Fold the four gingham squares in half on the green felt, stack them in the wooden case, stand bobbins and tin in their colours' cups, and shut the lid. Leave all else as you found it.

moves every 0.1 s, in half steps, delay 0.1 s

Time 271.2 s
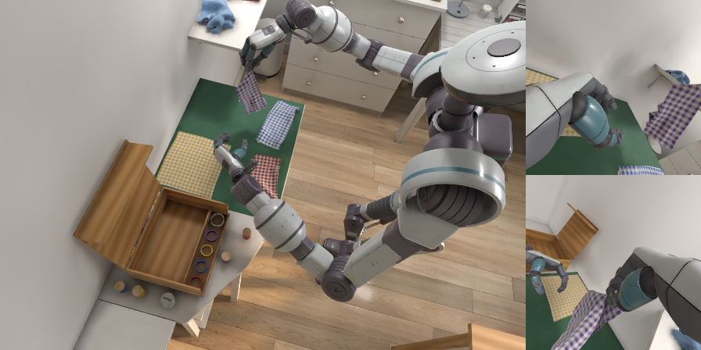C560 R508741501468593484417464457000t521548654i530565655m506561655e638761548 L498795454528532590596500470045t521475653i530409655m506409654e593805325

R501498501500484500500 L503500503504500499500
R501496501501482499500 L503498503
R500498500501482499500 L503500503504500499500
R499498501500484500500
R501498501499484499500 L504502501
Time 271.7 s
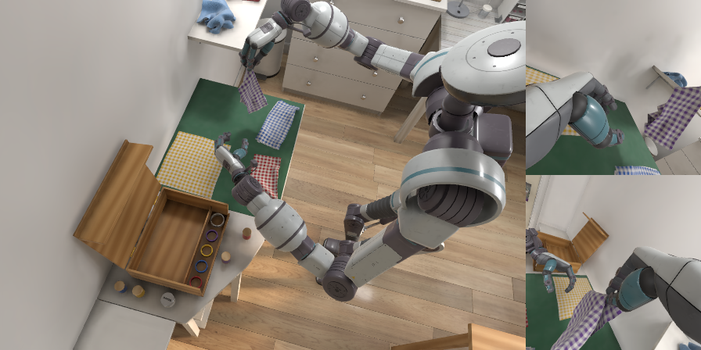C560 R509741501471593480424465445000t521548654i530564655m506561655e636759548 L498795455528529591596500470045t521475653i530409655m506409654e594805326

R501496501499484499500 L504500501503502500500
R501496501500482500500 L504500504504502499500
R499498501501482499500 L503502503504500499500
R499496501501482499500
R500496500500484500500 L501502501504500499500
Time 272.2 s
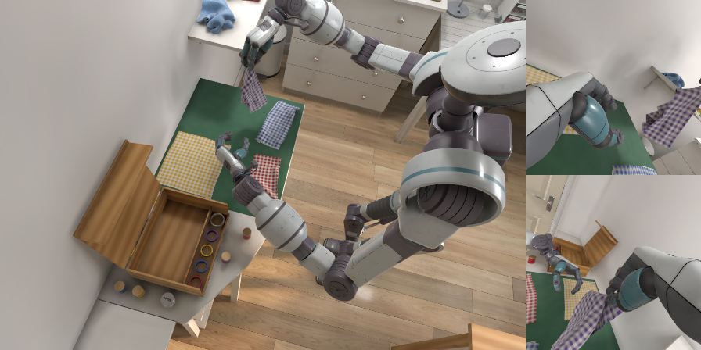C560 R509740501475594476433465434000t521548654i530564655m506561655e632758548 L499795455529527592595500470045t521475653i530409655m506409654e595806326

R500500500500484500500 L503500503
R501498501501484499500 L506502503504500499500
R500496503501482499500
R501498501500482497500 L503502503501500499500
R500500500499484499500 L501500501501500499500
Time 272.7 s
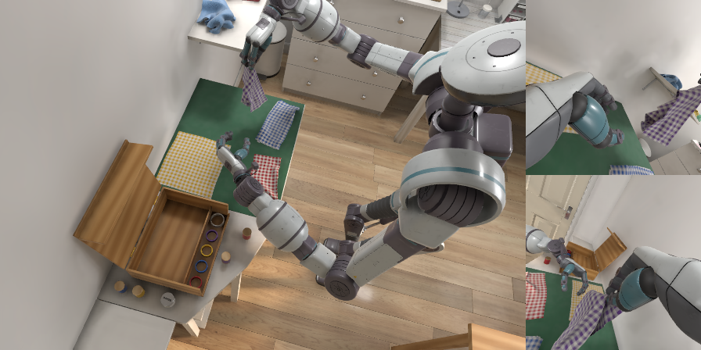C560 R509740501479594473444466425000t520548654i530564655m506561655e627756547 L500795456529524593595500470045t521475653i530409655m506409654e596806327

R500498500500486500500 L503500503504500499500
R500498500501486499500
R500498500501488499500 L503500503
hold
R500500500500496500500 L500500500501500499500
